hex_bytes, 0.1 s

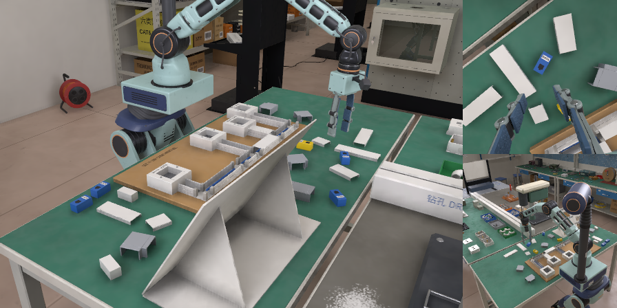R 350 519 1243, -2 100 1, -77 -1 -64, 55. Base. Camera 613, 1 45 89, 100 -2 0

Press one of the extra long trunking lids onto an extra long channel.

8AF76C8508098176DE99E800800800
